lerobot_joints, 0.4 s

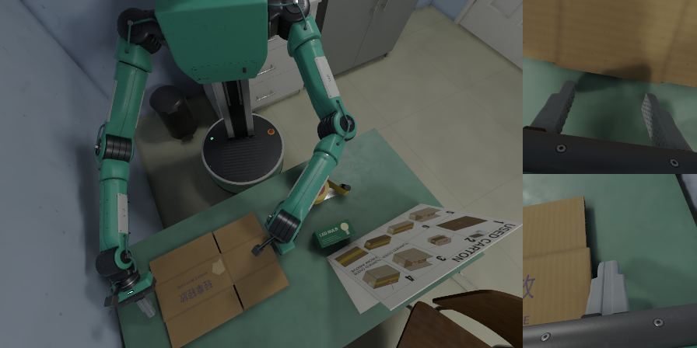R joints 56 25 -40 47 -120 41 -19, 906 -310 812, 72 27 -64, 35 -94 0, 0. L joints 66 17 -67 62 -115 87 -30, 736 113 800, 3 -8 -100, -94 -35 0, 70. Torso joints 599. Base. Camera 860 71 1658, -41 2 -91, 11 99 -3
{"right_j1.pos": 55.6, "right_j2.pos": 24.8, "right_j3.pos": -40.4, "right_j4.pos": 47.3, "right_j5.pos": -120.4, "right_j6.pos": 40.9, "right_j7.pos": -18.7, "right_grip.pos": 0, "left_j1.pos": 65.8, "left_j2.pos": 17.4, "left_j3.pos": -66.7, "left_j4.pos": 62.0, "left_j5.pos": -115.2, "left_j6.pos": 87.3, "left_j7.pos": -30.3, "left_grip.pos": 64, "t1.pos": 598.6, "forward.pos": 0.0, "left.pos": 0.0, "turn_left.pos": 0.0}

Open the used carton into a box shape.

{"right_j1.pos": 55.4, "right_j2.pos": 24.0, "right_j3.pos": -40.3, "right_j4.pos": 45.3, "right_j5.pos": -119.3, "right_j6.pos": 39.7, "right_j7.pos": -20.7, "right_grip.pos": 0, "left_j1.pos": 65.1, "left_j2.pos": 17.2, "left_j3.pos": -67.1, "left_j4.pos": 61.2, "left_j5.pos": -115.5, "left_j6.pos": 86.1, "left_j7.pos": -30.8, "left_grip.pos": 64, "t1.pos": 598.7, "forward.pos": 0.1, "left.pos": 0.0, "turn_left.pos": 0.0}
